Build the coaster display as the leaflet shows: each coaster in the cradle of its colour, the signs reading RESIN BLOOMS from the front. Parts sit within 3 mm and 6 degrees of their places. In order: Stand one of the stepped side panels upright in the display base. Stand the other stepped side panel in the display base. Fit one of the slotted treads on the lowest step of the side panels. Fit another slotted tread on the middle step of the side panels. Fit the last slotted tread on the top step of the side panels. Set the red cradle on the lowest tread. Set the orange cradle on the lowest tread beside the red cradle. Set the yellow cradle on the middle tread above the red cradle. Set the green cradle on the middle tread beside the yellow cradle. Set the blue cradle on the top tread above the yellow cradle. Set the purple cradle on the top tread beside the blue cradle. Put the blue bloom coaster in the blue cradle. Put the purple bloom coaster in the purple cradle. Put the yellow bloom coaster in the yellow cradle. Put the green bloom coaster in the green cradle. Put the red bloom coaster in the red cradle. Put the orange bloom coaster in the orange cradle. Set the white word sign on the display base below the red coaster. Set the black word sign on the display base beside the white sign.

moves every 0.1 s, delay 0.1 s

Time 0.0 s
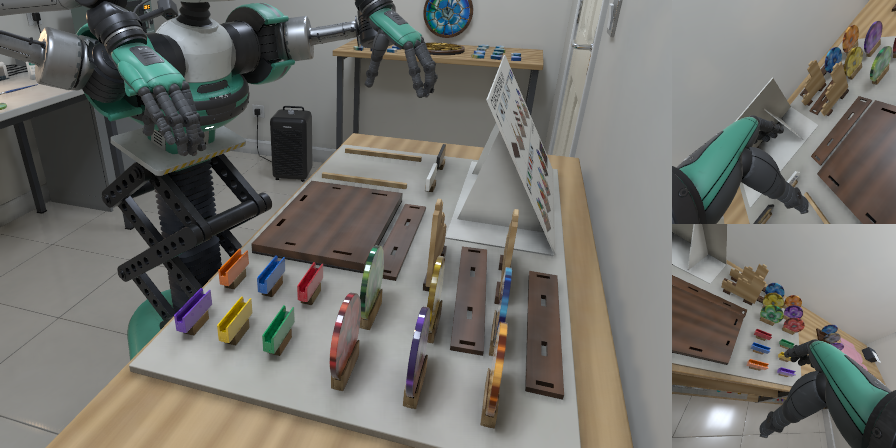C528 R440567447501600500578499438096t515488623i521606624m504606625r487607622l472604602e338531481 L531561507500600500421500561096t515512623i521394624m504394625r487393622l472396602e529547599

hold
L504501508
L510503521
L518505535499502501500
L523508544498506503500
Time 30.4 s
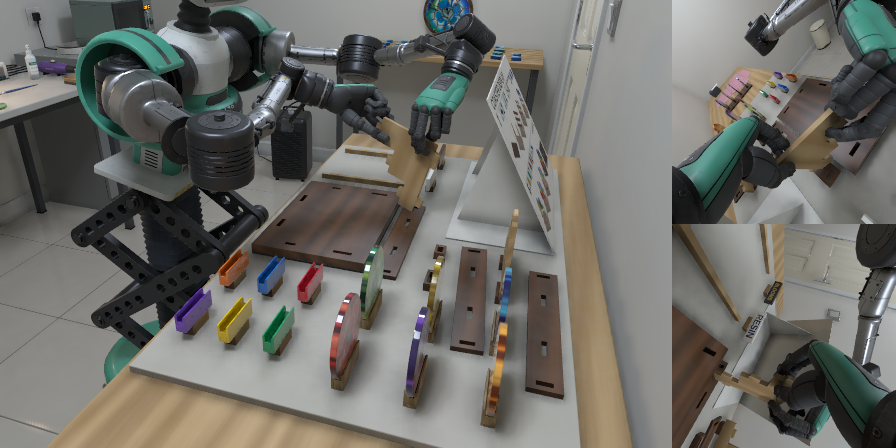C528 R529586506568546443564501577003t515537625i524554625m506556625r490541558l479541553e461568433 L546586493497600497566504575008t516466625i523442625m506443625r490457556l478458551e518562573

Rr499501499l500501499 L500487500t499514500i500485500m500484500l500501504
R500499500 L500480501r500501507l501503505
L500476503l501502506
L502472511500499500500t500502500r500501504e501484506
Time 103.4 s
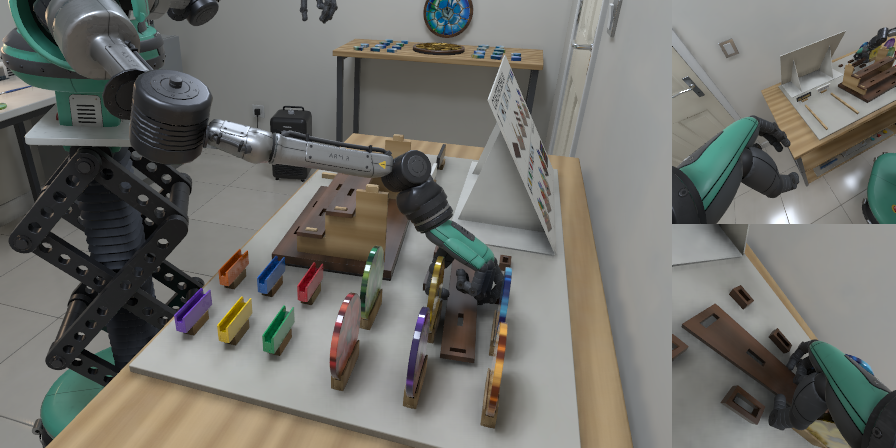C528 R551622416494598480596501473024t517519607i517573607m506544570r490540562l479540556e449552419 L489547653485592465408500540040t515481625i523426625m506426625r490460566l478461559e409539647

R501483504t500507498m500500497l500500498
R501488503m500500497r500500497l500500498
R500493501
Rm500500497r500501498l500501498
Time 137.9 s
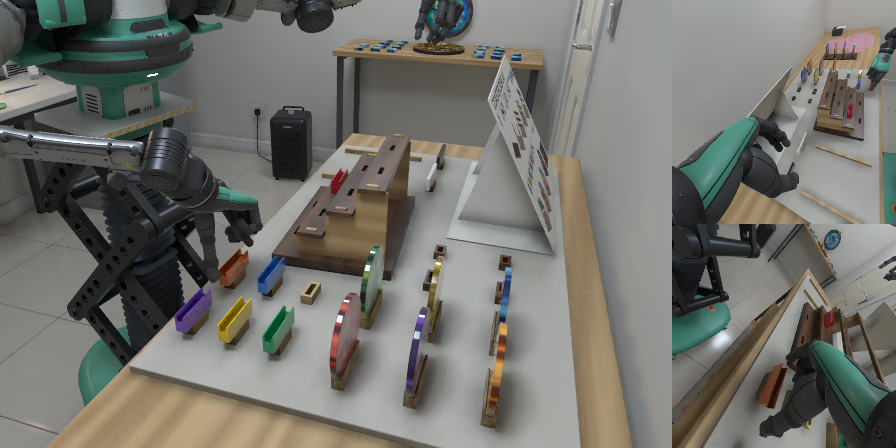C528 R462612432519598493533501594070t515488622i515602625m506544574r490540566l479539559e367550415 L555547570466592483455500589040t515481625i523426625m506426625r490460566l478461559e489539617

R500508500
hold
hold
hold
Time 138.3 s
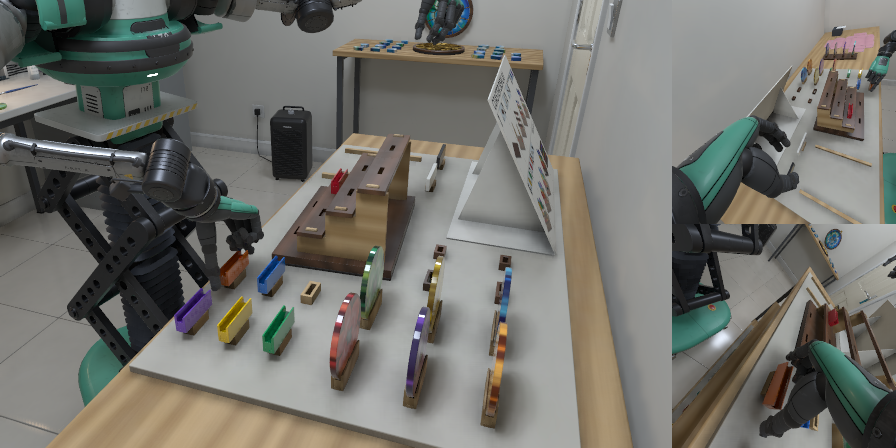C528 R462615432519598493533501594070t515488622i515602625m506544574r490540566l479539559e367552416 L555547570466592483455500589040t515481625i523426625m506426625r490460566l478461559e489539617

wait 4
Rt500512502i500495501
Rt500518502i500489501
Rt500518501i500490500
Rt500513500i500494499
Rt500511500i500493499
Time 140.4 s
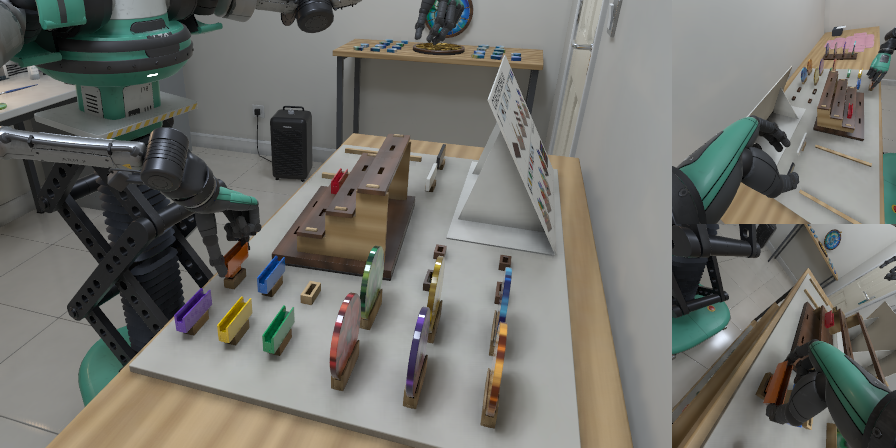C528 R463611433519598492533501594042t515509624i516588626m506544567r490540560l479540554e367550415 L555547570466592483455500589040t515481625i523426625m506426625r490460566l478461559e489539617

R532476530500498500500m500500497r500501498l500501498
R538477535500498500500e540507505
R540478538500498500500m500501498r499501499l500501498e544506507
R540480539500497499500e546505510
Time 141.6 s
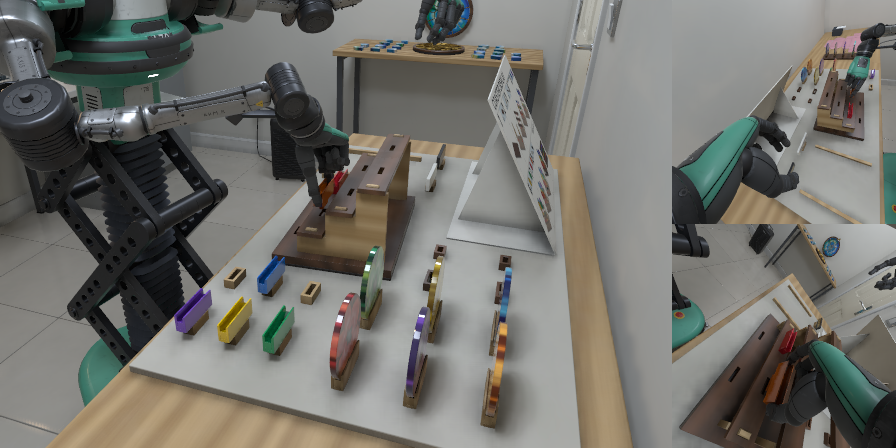C528 R498597464519598494527501596042t516510624i514589625m506545563r490542556l478542551e404557425 L555547570466592483455500589040t515481625i523426625m506426625r490460566l478461559e489539617

hold
hold
hold
hold
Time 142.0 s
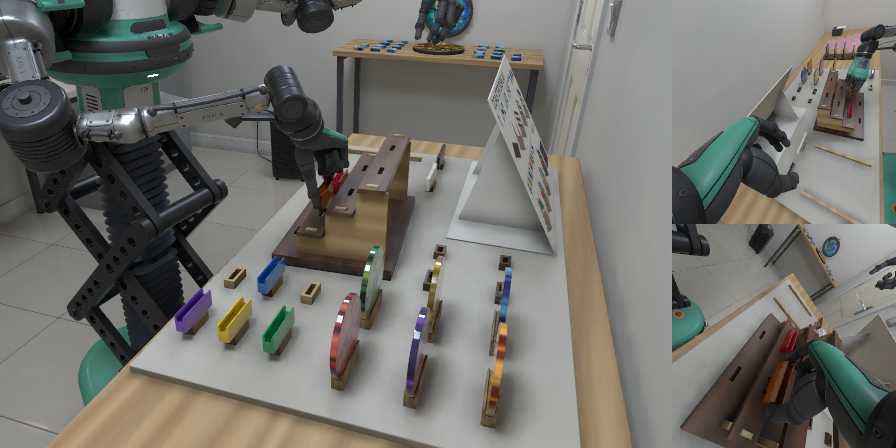C528 R498598464519598494527501596042t516510624i514589625m506545563r490542556l478542551e404557425 L555547570466592483455500589040t515481625i523426625m506426625r490460566l478461559e489539617

R499502498500499499500
R499503497
R499504498
R500502500t499522497i502479499r500501499
R500502500
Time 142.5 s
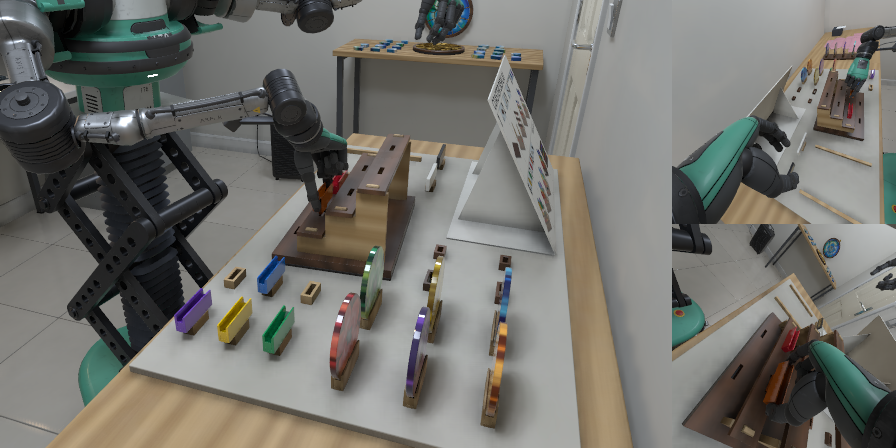C528 R497599463520598494526500596042t516510624i514589625m506545563r490542556l478542551e404557425 L555547570466592483455500589040t515481625i523426625m506426625r490460566l478461559e489539617

R500502500
R500503500
R500503501
R500504500t502521498
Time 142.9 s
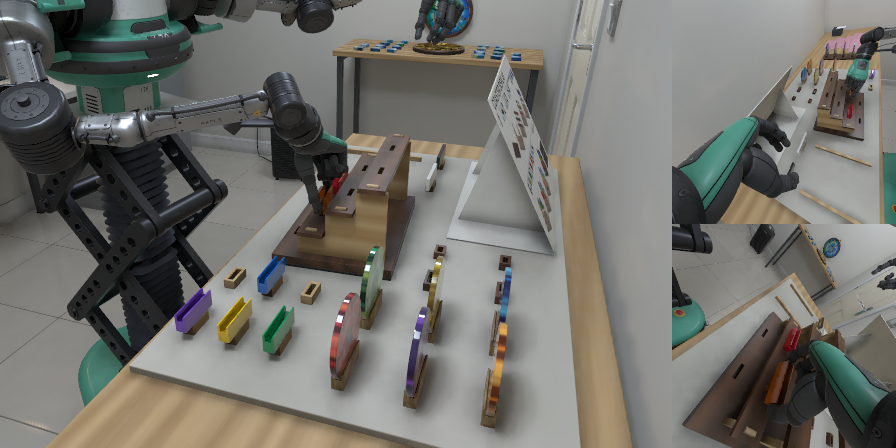C528 R497600463520598494526500596042t514510624i515589625m506545563r490543556l478542551e404558425 L555547570466592483455500589040t515481625i523426625m506426625r490460566l478461559e489539617

R500505500
R500505500
R499505500
R499505500
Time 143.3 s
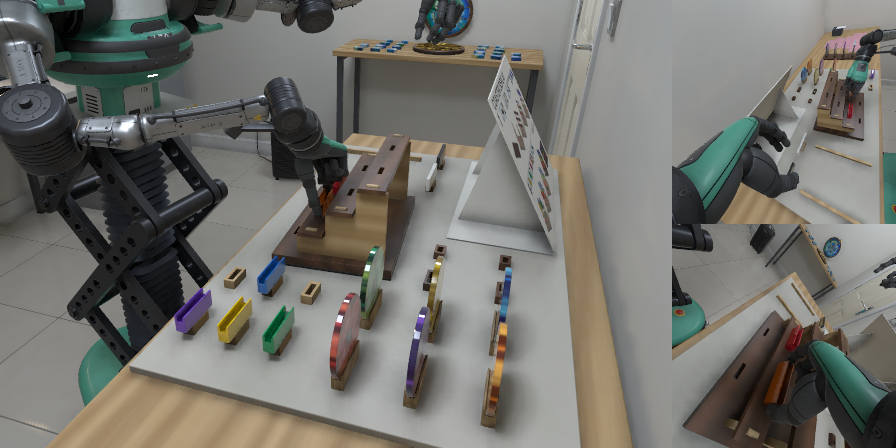C528 R497602463520598494526500596042t514509624i515589625m506545563r490543556l478542551e403558425 L555547570466592483455500589040t515481625i523426625m506426625r490460566l478461559e489539617

R500503500
R500502500
hold
R500501500500500500500
hold
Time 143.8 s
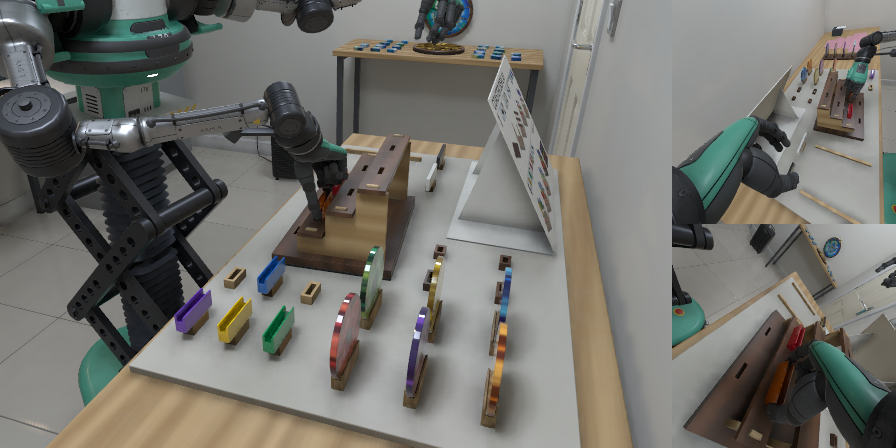C528 R497603464521598494526500596042t514509624i515589625m506545563r490543556l478542551e403559426 L554547570466592483455500589040t515481625i523426625m506426625r490460566l478461559e489539617

Rt501512499i501488500
R500500500t500501500i500499500
R500499500t500499500i500501500
Rt500499500i500501500
Rt500498500i500502500
Rt500498500i500502500
R499493498t500490500i500508500m500499504r500499502l500499501
R498480496t500486500i500512499m500500506r500498506l500498505
R495472487t501483498i501512498m500500506r500499504l500499504
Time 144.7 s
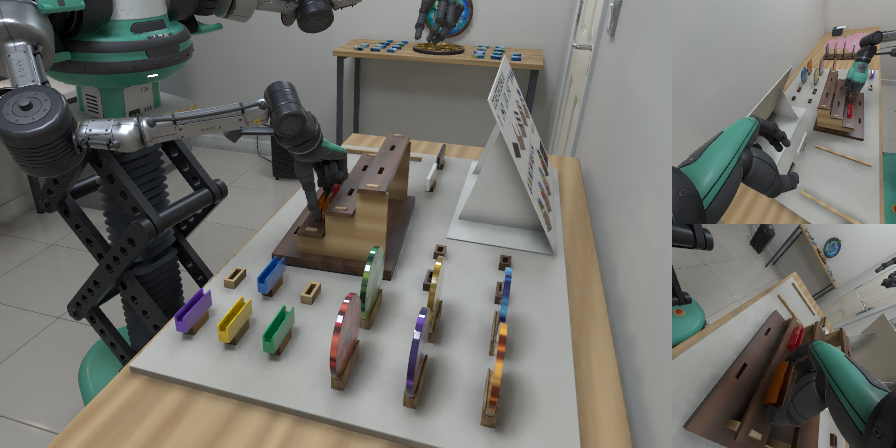C528 R497603463520598494526500597050t514504624i514594625m506545564r490543556l478541551e403559425 L555547570466592483455500589040t515481625i523426625m506426625r490460566l478461559e489539617

R488474473m500500506r500498504l501499506e487486487
R483483460500501500500m500499505r500499505e479487485
R480495453500502500500t500498500i500501500m500499504l501499504e475491486
R479505451501502501500r500501503l500500502
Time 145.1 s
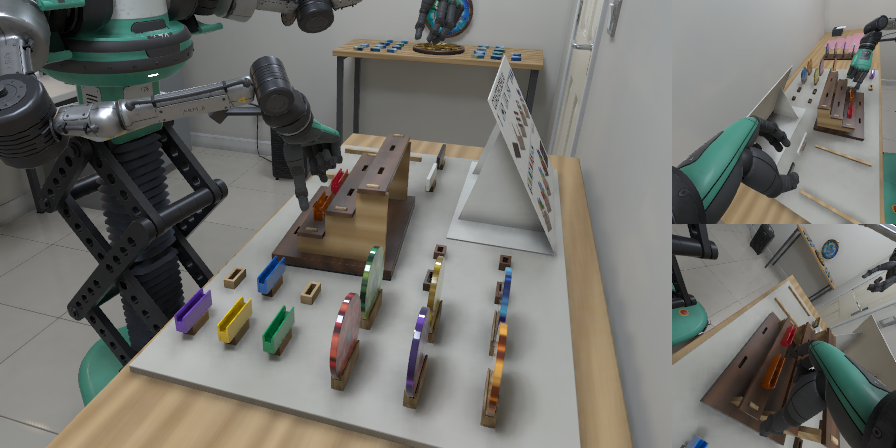C528 R493592454521598494527500596072t515488623i515606623m506544572r490540562l479539557e398554421 L555547571466592483455500589040t515481625i523426625m506426625r490460566l478461559e489539617

R479509450m500500501r500500502
R479509451500501501500l500500501
R479510451500502500500
R479511451500502500500
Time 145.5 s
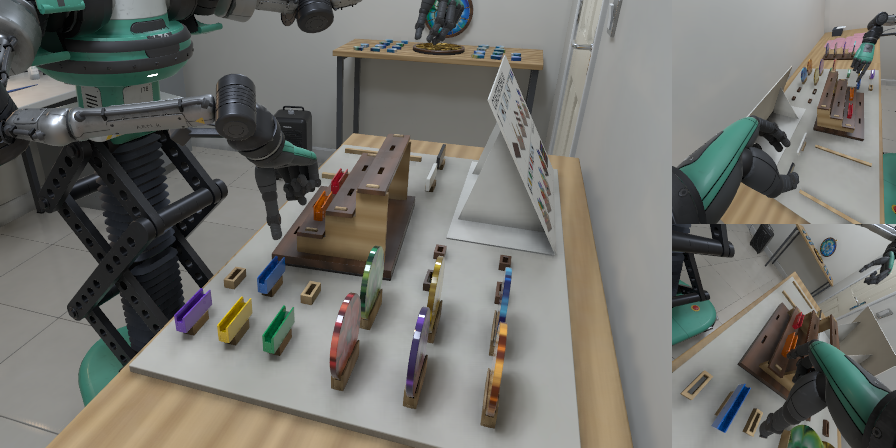C528 R484595433520598494529499596072t515487623i515606624m506543574r490540566l478539559e388552417 L555547570466592483455500589040t515481625i523426625m506426625r490460566l478461559e489539617

R479512451500502501500
R480513452e490495497
R480514453e493495497
R482515457499501500500
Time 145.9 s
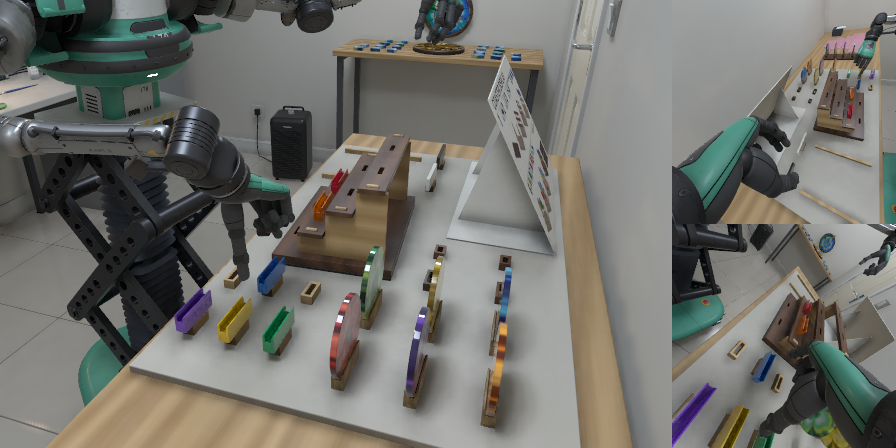C528 R476599416520598494531499595072t515488623i515606624m506543574r490540566l479539560e382551416 L554547570466592483455500589040t515481625i523426625m506426625r490460566l478461559e489539617

R485516466
R491515478
R496512490
R499507498
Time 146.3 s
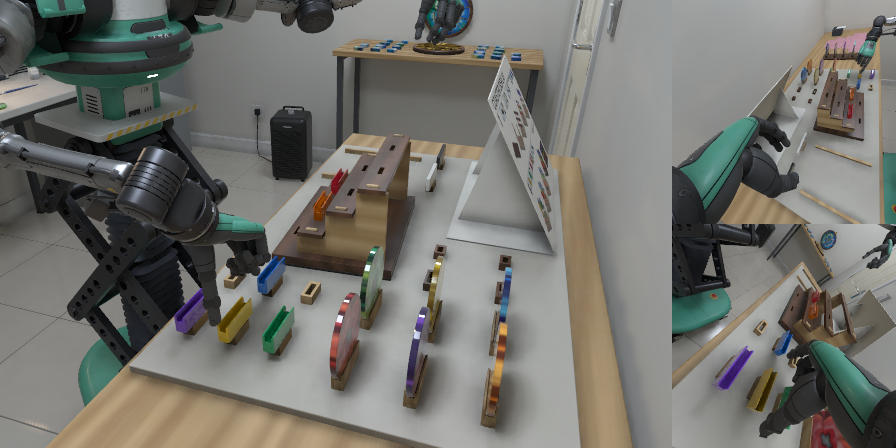C528 R468606399520598494532499595072t515488623i515606624m506543574r490540566l479539560e382551415 L555547570466592483455500589040t515481625i523426625m506426625r490460566l478461559e489539617

R500504501
hold
hold
R500500500
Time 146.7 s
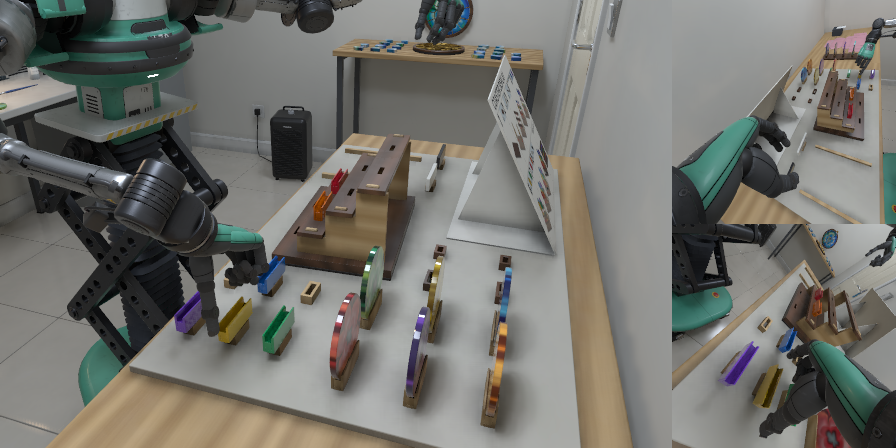C528 R468609399520598493532500595072t515488623i515606624m506543574r490540566l479539560e382552416 L555547570466592483455500589040t515481625i523426625m506426625r490460566l478461559e489539617

hold
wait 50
R499507500t500507502i500492502
R499513501t500513502i500486502
R499515501t500516501i500484501
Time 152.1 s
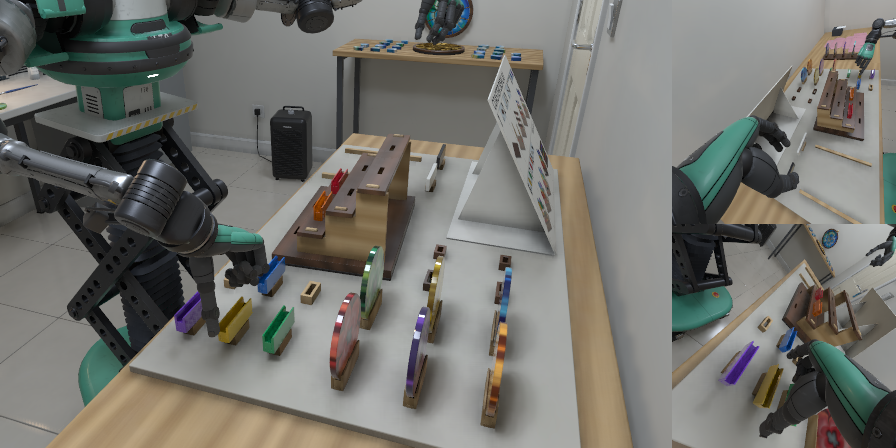C528 R468610399520598493532500595070t515489623i515604624m506543574r490540566l479539560e382552416 L555547570466592483455500589040t515481625i523426625m506426625r490460566l478461559e489539617

R499512500500501500500i500488500
R499507500t500509500i500489500
Rt500510500i500495500
R500500500t500505500i500497500
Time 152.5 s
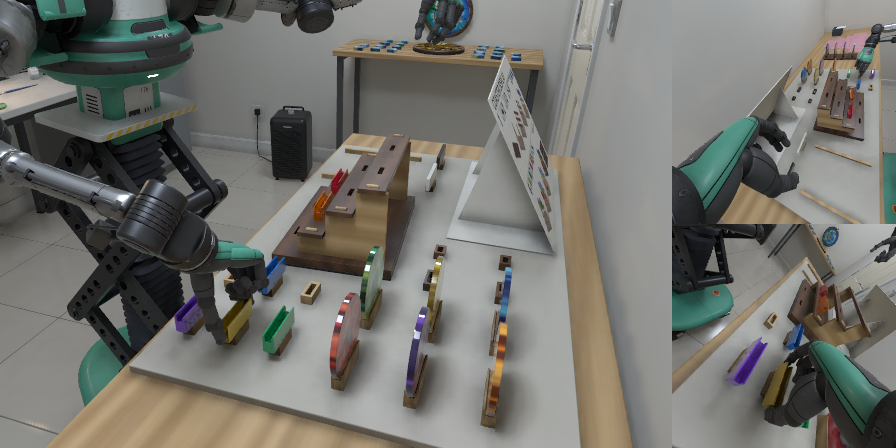C528 R468615399519598493533500594046t515504624i515587625m506543574r490540566l479539560e382554417 L555547570466592483455500589040t515481625i523426625m506426625r490460566l478461559e489539617

Rt500513500i500490500m500500498r500500498l500500498
Rt501519499i501480499m500500497r500500497l501500497
Rt501522498i502477498m500500497
Ri502478498m500500497r500500497l501501497
Rm500500497r500500497
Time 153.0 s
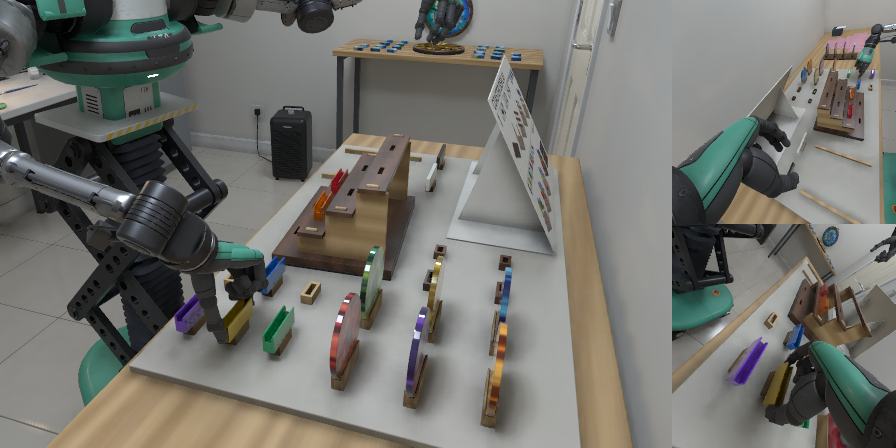C528 R468615399520598493533500594043t515507625i515586625m506544571r490540563l479539557e383554417 L555547570466592483455500589040t515481625i523426625m506426625r490460566l478461559e489539617

R500497500m500500497l500500498
R500494500m500500497r500500497l500500498
R500490500
R501486502m500500497r500501497l500501498
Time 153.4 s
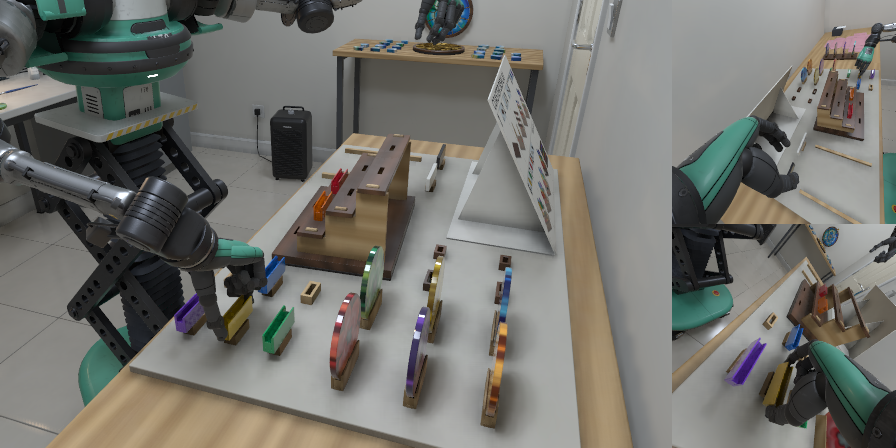C528 R468614399520598493533500594043t515507624i515586625m506544568r490540560l479540555e382554417 L555547570466592483455500589040t515481625i523426625m506426625r490460566l478461559e489539617

R505481511
R511476521m500500497l500501498
R517474533500499500500m500501498r499501499
R521472541e506494499
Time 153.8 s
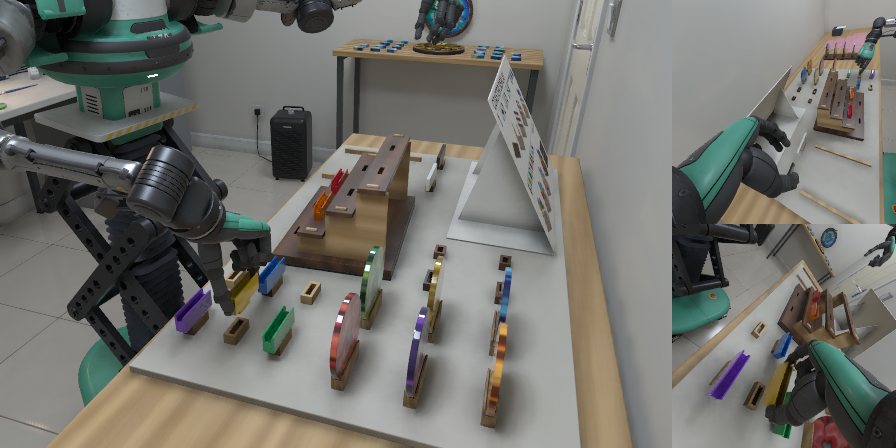C528 R471605404520598493533500594043t515507624i515586625m506544564r491541557l478541552e381552416 L555547570466592483455500589040t515481625i523426625m506426625r490460566l478461559e489539617

R523473546e510495500
R523473546501499500500r500501499l500501499e514496501
R523476546
R524477546500499500500
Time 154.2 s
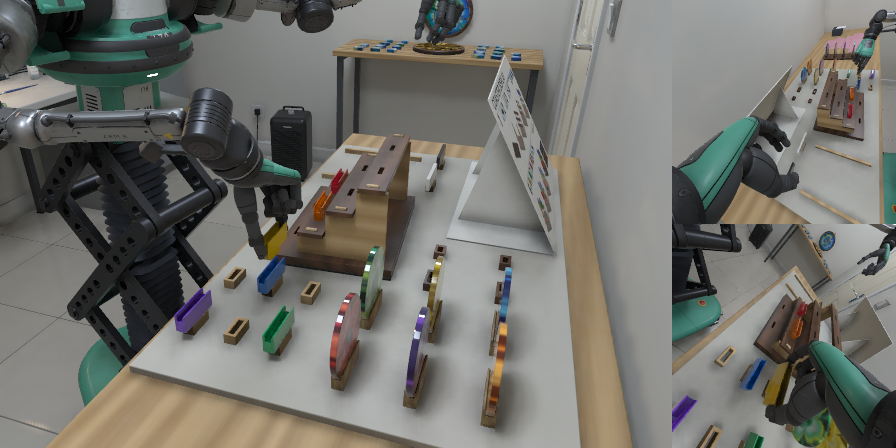C528 R481595423519598494531500595043t515507624i515586625m506545563r490542557l478542551e385550416 L555547570466592483455500589040t515481625i523426625m506426625r490460566l478461559e489539617

R525479547500499500500
R525481549500498499500
R525484549
R525487550
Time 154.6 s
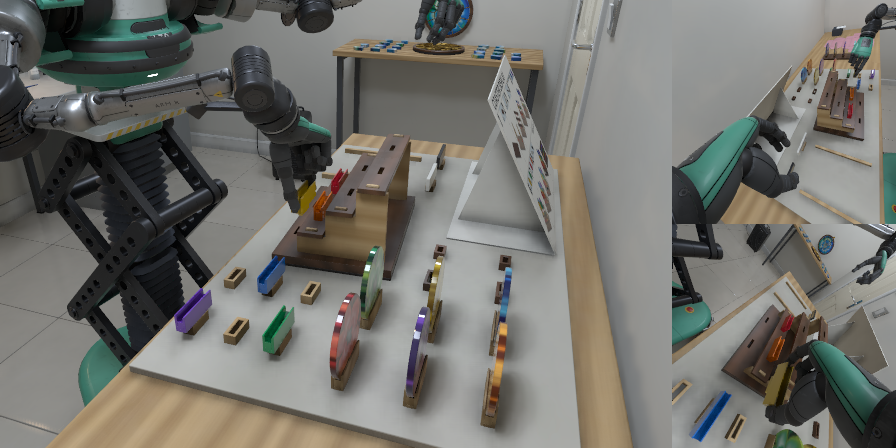C528 R491586442520598494530500596043t515507624i515586625m506545563r490542556l478542551e395551418 L555547570466592483455500589040t515481625i523426625m506426625r490460566l478461559e489539617

R525491550501499500500e531498514
R526493550
R526495550500499499500
R526498551
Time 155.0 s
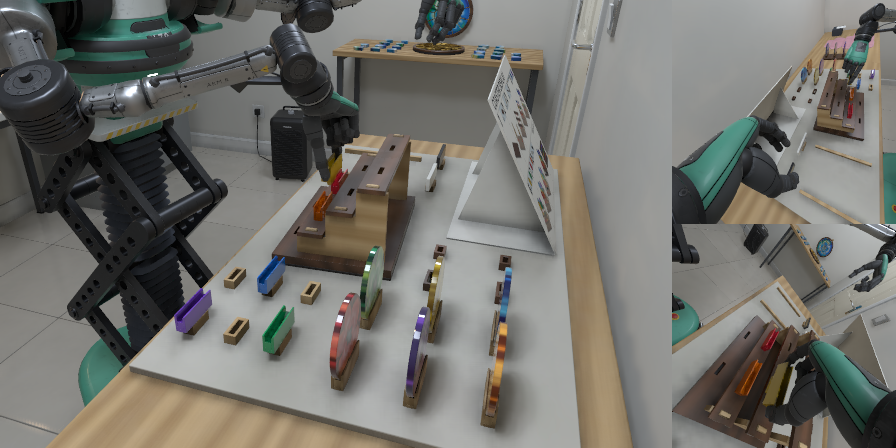C528 R503583463519598495529500596043t515507624i515586625m506545563r490542556l478542551e408550424 L555547570466592483455500589040t515481625i523426625m506426625r490460566l478461559e489539617

R526500551500499499500
R525502550
R521503542500499500500
R516505532
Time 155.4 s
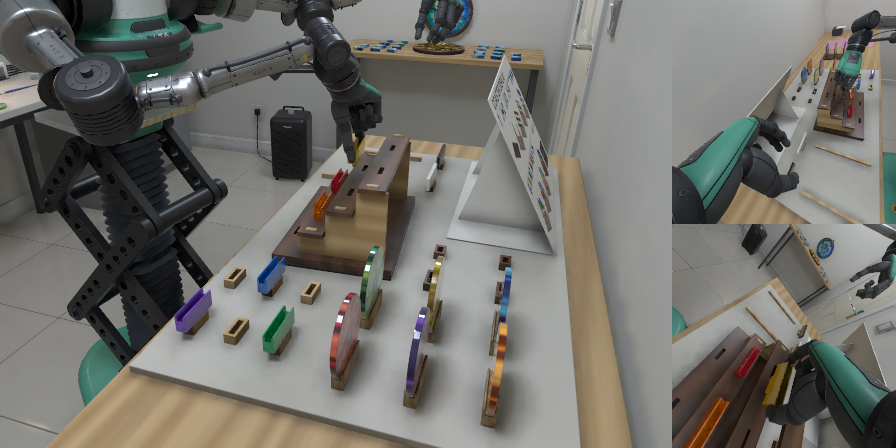C528 R512583481520598495527500596043t515507624i515586625m506545563r490542556l478542551e422550434 L555547570466592483455500589040t515481625i523426625m506426625r490460566l478461559e489539617

R509507517
R503507506
R499505499
R499503499
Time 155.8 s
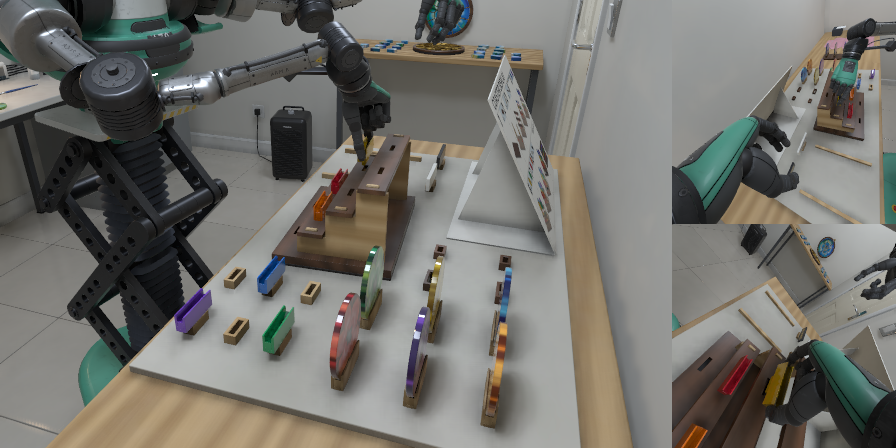C528 R517586489519598494527500596043t515507624i515586625m506545563r490542556l478542551e427551440 L555547571466592483455500589040t515481625i523426625m506426625r490460566l478461559e489539617

hold
hold
hold
R500500500500500499500
R500502500e499499497
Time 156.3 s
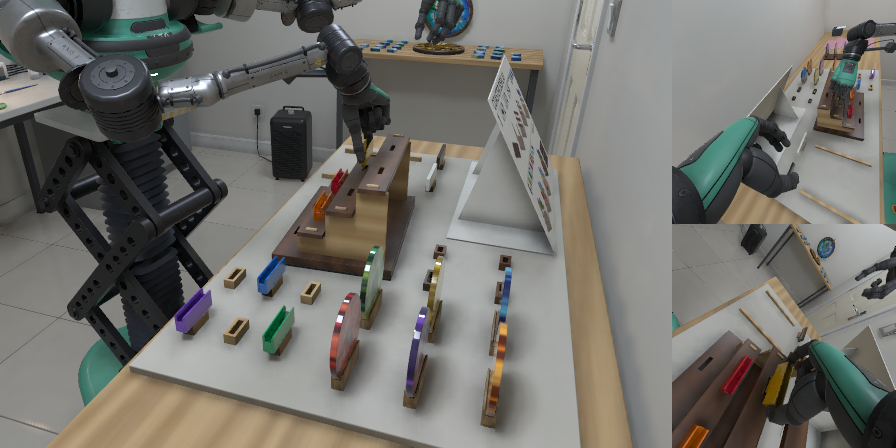C528 R517587489520598495527500596043t515507624i515586625m506545563r490542556l478542551e427551440 L555547571466592483455500589040t515481625i523426625m506426625r490460566l478461559e489539617

R499503500500500499500
R499503499
R500502500
R500502500
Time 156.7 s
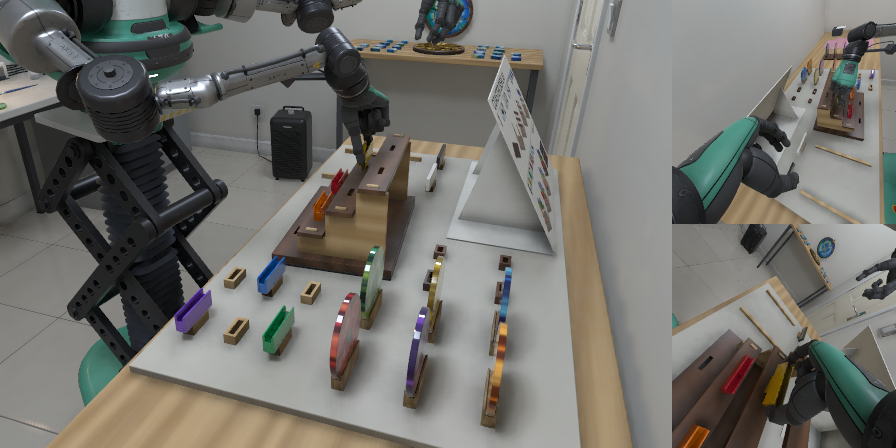C528 R517588489521598495527500596043t515507624i515586625m506545563r490542556l478542551e426551439 L555547570466592483455500589040t515481625i523426625m506426625r490460566l478461559e489539617

R500502500
R500503500
R500504500
R500504500
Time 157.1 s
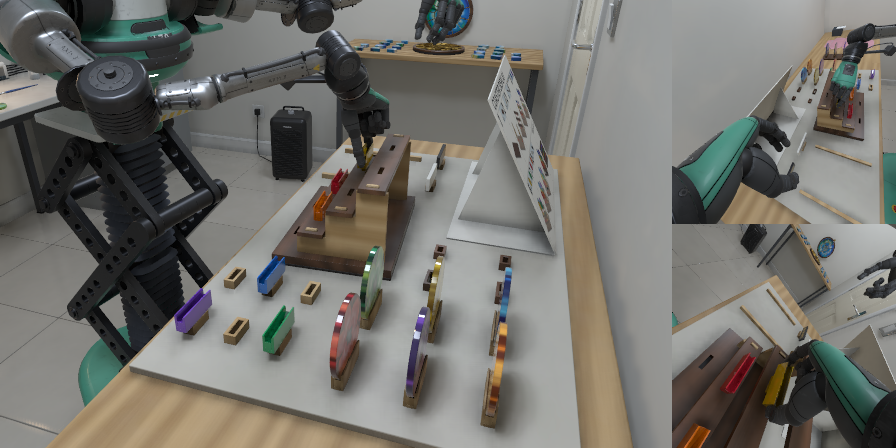C528 R517589489521598495527500596043t515507624i515586625m506545563r490542556l478542551e426552440 L555547570466592483455500589040t515481625i523426625m506426625r490460566l478461559e489539617

R499504500
R499504500
R500504500
R500504500
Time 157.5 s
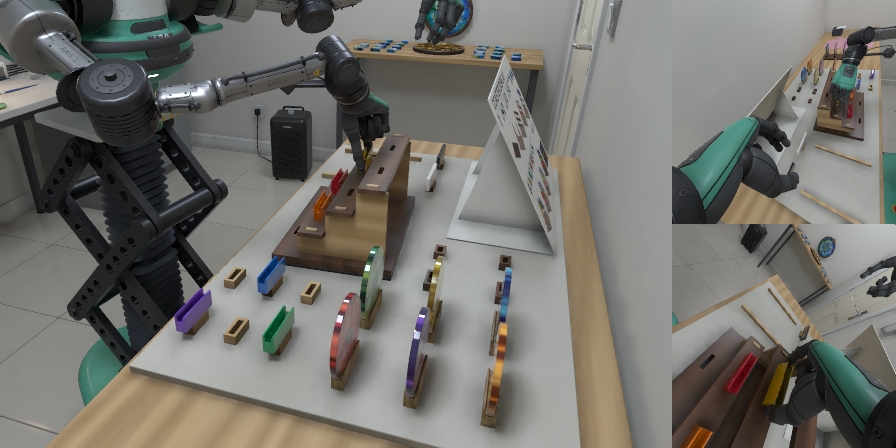C528 R517591489521598495527500596043t515507624i515586625m506545563r490542556l478542551e426553440 L555547570466592483455500589040t515481625i523426625m506426625r490460566l478461559e489539617

R500504500
hold
hold
R500501500t501511500i501489500
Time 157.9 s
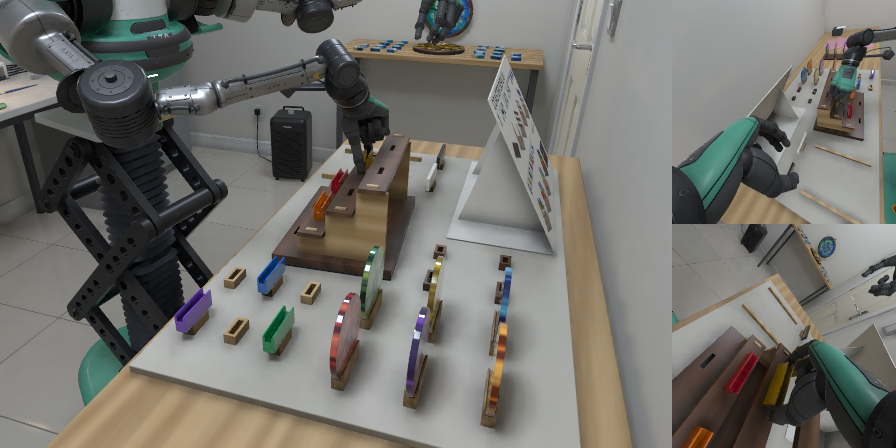C528 R517592489521598495527500596043t515507624i515586625m506545563r490542556l478542551e426553440 L554547571466592483455500589040t515481625i523426625m506426625r490460566l478461559e489539617

R500500500t501500500i500499500
Rt500499500i500501500
Rt500499500i500502500
Rt500498500i500502500
R499497499t500498500i500502500
R498485497t500492500i500508500m500499504r500500503l500498503
R497471492t500487500i500512500m500500506r500499504l500499503
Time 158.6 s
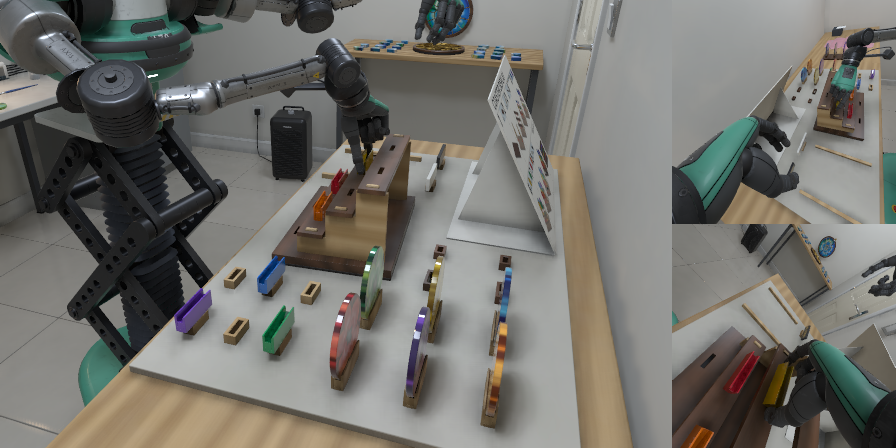C528 R517592489521598494527500596048t515504624i515589625m506545563r490542556l478542551e426553440 L555547570466592483455500589040t515481625i523426625m506426625r490460566l478461559e489539617

R494463480t500486498i500514498m500500506r500497505l501498506
R490464467m500500506r500499506l500500504
R486473456500501500500m500499505l500500503
R483485451t500498500r500501503l500500502e478492476
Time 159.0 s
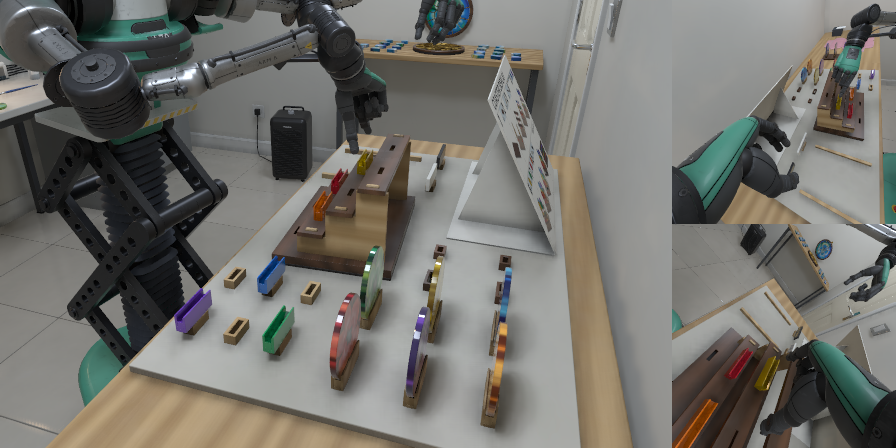C528 R515579482521598495527499596068t515490623i515602625m506544570r490540562l478540556e424549435 L555547571466592483455500589040t515481625i523426625m506426625r490460566l478461559e489539617

R482497448500501501500m500500502r500500502
R483504448
R483511449500501501500l501500501
R483514449r500500501
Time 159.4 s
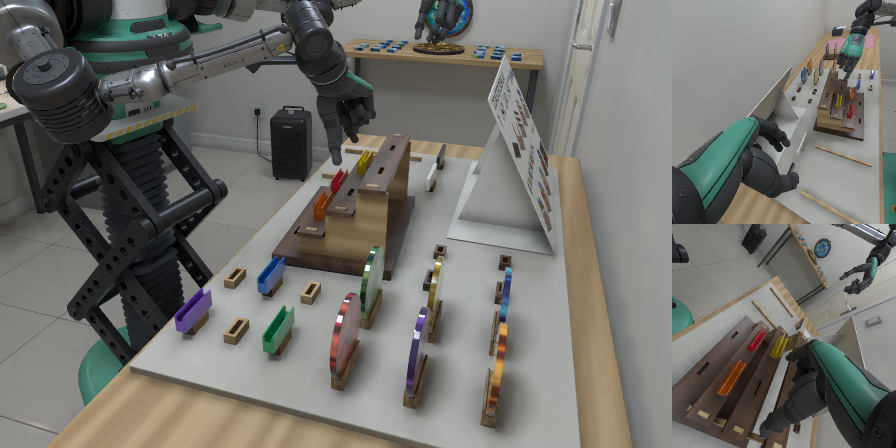C528 R506576458521598494528499596070t515488623i515601625m506544574r490540565l478540558e414547426 L555547570466592483455500589040t515481625i523426625m506426625r490460566l478461559e489539617

R484517449l500499501
R484519450500501501500l500499501
R484520451e482500491
R484521451
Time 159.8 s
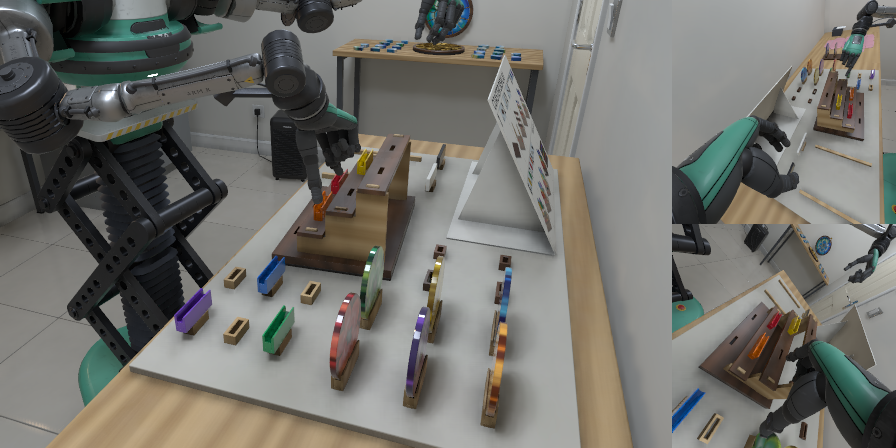C528 R499584438520598494530499596070t515488623i515601625m506544574r490540566l478539559e405549422 L555547570466592483455500589040t515481625i523426625m506426625r490460566l478461559e489539617

R484522451499501500500
R484523452500502500500
R484522452
R484523452
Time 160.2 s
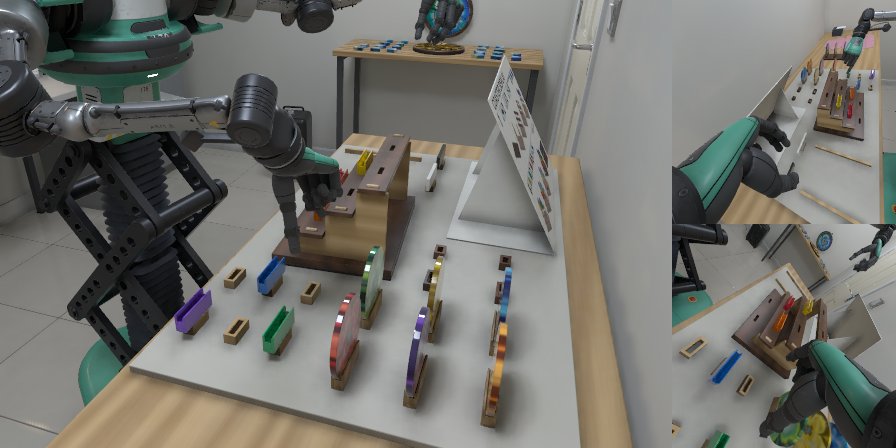C528 R492593418520598494531499595070t515488623i515601625m506544574r490540566l479539560e399549419 L555547570466592483455500589040t515481625i523426625m506426625r490460566l478461559e489539617

R484524453499501501500
R486524455
R489523463
R491521473
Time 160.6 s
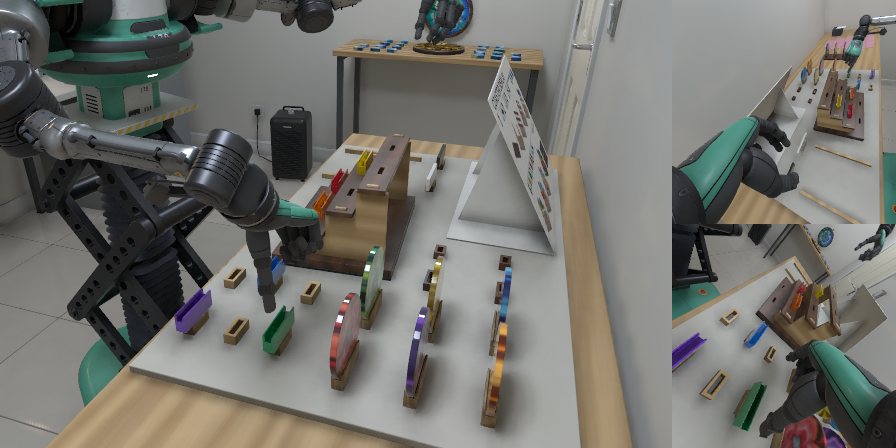C528 R485603399520598494532499595070t515488623i515601625m506544574r490540566l479539560e401550420 L555547570466592483455500589040t515481625i523426625m506426625r490460566l478461559e489539617

R495515486
R498509495
R500505500
R500503500
